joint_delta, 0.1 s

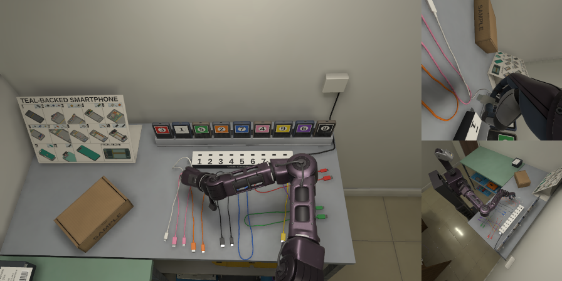R joints 26 84 -39 115 26 -55 30, 478 -441 108, 20 -57 -80, 98 19 11, 6, tips 15 26 90, 15 50 92, 5 37 53, -8 36 47, -18 35 43. Torso joints 668. Base. Camera 160 25 1240, 23 -47 -85, -95 -31 -8

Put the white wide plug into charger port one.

R460528480451366553515494t500503499i501496499m500500502r500499502l501499501 B500500500
